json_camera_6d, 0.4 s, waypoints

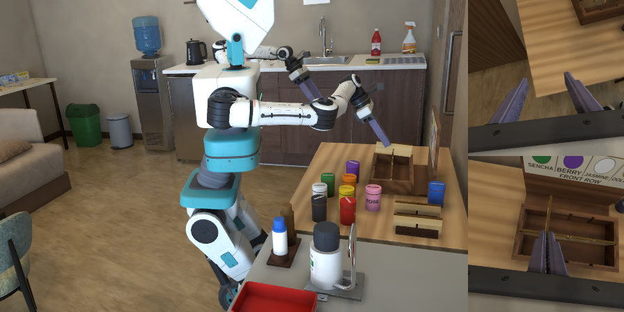R 565 -49 1544, 56 82 11, -35 35 -87, 3. L 373 -243 1849, 57 82 2, -46 34 -82, 70. Base. Camera 1459, -8 -93 -35
{"right": {"position": [0.565, -0.049, 1.544], "rotation": [0.751, -0.444, -0.489, -0.354, 0.354, -0.865], "gripper": 0.003}, "left": {"position": [0.373, -0.243, 1.849], "rotation": [0.680, -0.461, -0.570, -0.455, 0.344, -0.821], "gripper": 0.070}, "base": [0.000, 0.000, 0.000]}

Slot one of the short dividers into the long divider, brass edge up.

{"right": {"position": [0.565, -0.036, 1.549], "rotation": [0.755, -0.440, -0.486, -0.353, 0.353, -0.867], "gripper": 0.000}, "left": {"position": [0.373, -0.243, 1.849], "rotation": [0.680, -0.461, -0.570, -0.455, 0.344, -0.821], "gripper": 0.070}, "base": [0.000, 0.000, 0.000]}
